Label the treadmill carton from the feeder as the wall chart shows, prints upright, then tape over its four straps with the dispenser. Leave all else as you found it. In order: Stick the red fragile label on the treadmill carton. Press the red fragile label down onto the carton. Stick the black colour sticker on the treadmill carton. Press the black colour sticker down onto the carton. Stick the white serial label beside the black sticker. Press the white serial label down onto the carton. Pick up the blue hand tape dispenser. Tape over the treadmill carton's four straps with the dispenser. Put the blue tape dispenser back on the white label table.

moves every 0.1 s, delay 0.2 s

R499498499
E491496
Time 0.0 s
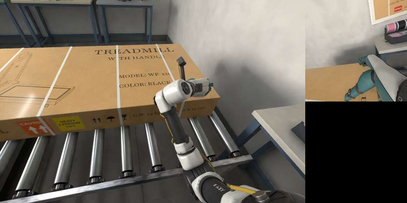C546 R554598376509556582599487498096t515488623i521606624m504606625r487607622l472604602e545626280 E474539

E467485
E433470
R500498498 E398454
E373443
E363438
E370441
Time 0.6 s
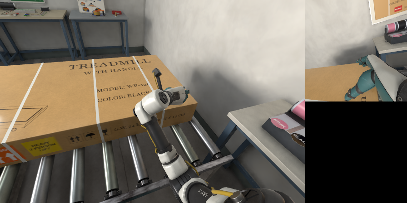C540 R521600384491557582597487519096t515488623i521606624m504606625r487607622l472604602e533629288 E462533

E393452
E428468
hold
hold
hold
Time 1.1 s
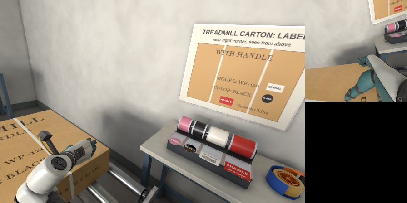C520 R426609366445557562568487572096t515488623i521606624m504606625r487607622l472604602e491638295 E427517

hold
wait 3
Rm500497500
Ri498500500m500480498r500487501l500497502
Ri496500500m501453483r500460494l502476507
Ri495500500m502444459r502439468l506444494
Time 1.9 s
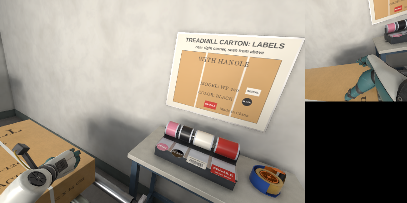C518 R418610362442557559564487576096t515488623i521606624m504604625r487606622l472604602e487638295 E424516

Rm502461454r503449451l507439465
Ri498500500m501485467r502476453l504462454
Rr501496474l501491465
Rl500500488
Rt500502501i500498501l501501495
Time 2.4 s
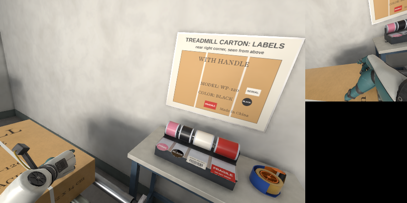C518 R418610362442557559564487576072t515488623i516604624m506544576r490540571l478537569e487638295 E424516

R500488504504496494500t500512501i500489501
R499475512510489486500
R499468514514485480500t500513501i500487501
R499471510514484478500i499487500
R498476504513484477500t500505499i500487500
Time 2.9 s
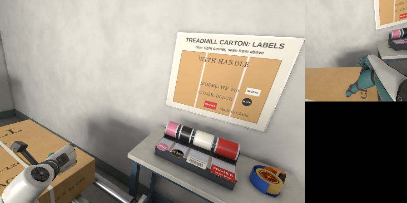C518 R418603366444559558552471580053t515501626i516593625m506544575r490540566l479539560e488636301 E424516

R497478501513484476500t500509500i500489500
R497481500513485476500t500510500i500488500
R497481500514486476500t500510500i500488500
R497481501515486476500t500508500i500488500
R497481500515486477500t500509500i500495500
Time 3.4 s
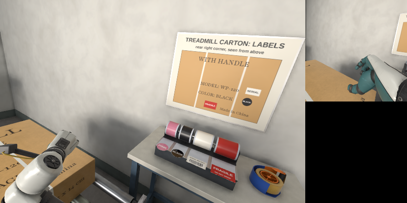C518 R417595367453567558518443580033t515512625i515575626m506544574r490540566l479539560e490634307 E424516

R497481500516486477500t500509500i500496500
R497482500516487477500t500508499
R498486500513491482500t501512497i502485496m500500498r500500498l500500498
R500492499t500505500i500499500m501500500r500500499l500500499
Rt501513497i501487496m500500499r500500499l500500499
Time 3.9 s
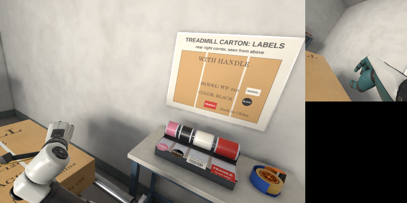C518 R415587369466567566476426563016t515524624i516566626m506544574r490540566l479539560e493630313 E424516

Rt499497501i498507501
Rt499497501i499505501m500500501r500500501l500500501
hold
hold
R501497498
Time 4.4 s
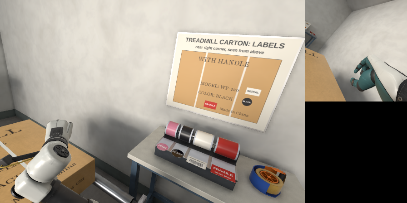C518 R415587369468567567472425560010t515529624i515563625m506544574r490540566l478539559e493630314 E424516

R501496497500499500500
hold
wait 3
B499501495
B497503486
B494505474
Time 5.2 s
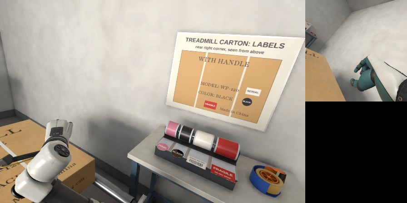C518 R415586368467567567471425560012t515528625i515564625m506544575r490540566l478539560e494630314 E424516

B492508464
B489510454
B487512445
B486513437
B485515430
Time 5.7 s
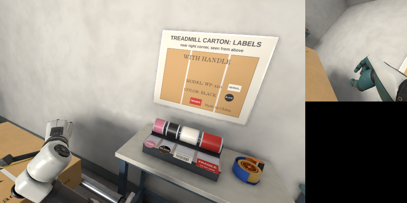C518 R416586368468567567471425560012t515528625i515564625m506544575r490540566l478539560e494629314 E424516

B484516425
B482518420
B482519417
B482519416
B482518414
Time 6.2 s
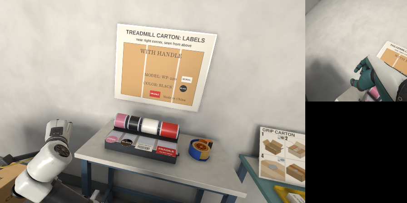C518 R416586368467567567471426560012t515528625i515564625m506544575r490540566l478539560e494629314 E424516

B482518417
B482518419
B483516424
B485515430
B486514436
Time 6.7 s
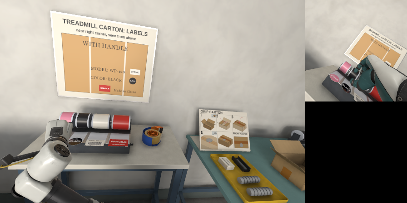C518 R415586368467567567471426560012t515528625i515564625m506544575r490540566l478539560e493629314 E424516

B488512445
B489510453
B492508463
B494505474
B497503484
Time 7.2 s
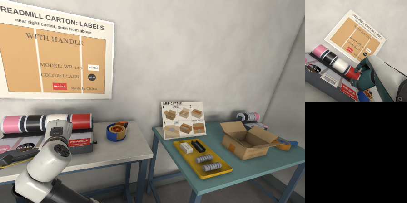C518 R415586368467567567471425560012t515528625i515564625m506544575r490540566l478539560e493630315 E424516

hold
hold
hold
hold
hold
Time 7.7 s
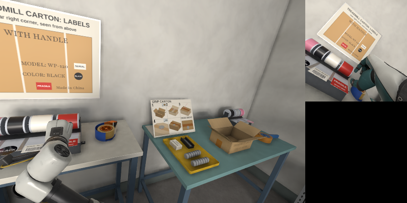C518 R415586368467567567471425560012t515528625i515564625m506544575r490540566l478539560e494629315 E424516

E501500
E514500
E542500
E576500
E603500
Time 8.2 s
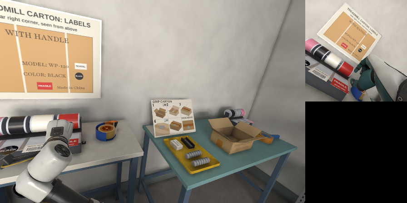C518 R419586370469567568472425561012t515528625i515564625m506544575r490540566l478539560e496629315 E425516

E611500
E599500
E568500
hold
hold
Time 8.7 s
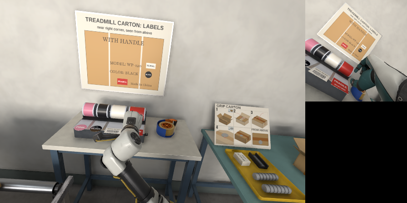C521 R497585390505567574505425567012t515528625i515564625m506544575r490540566l478539560e539628305 E453516

hold
hold
hold
hold
R503516504503502500500
R505533510507503500500
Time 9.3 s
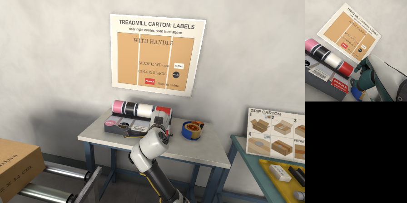C522 R511584390511567574510425566012t515528625i515564625m506544575r490540566l478539560e545628301 E458516

R507546513508503499500
R508545512509502499500
R508544511508501498500
R507541510507499498500
R505527506
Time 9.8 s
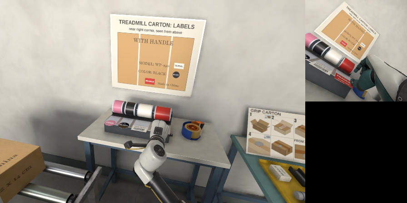C522 R514599394514560579512420559012t515528625i515564625m506544575r490540566l478539560e553631294 E458516

hold
R500500499
hold
hold
R507499505
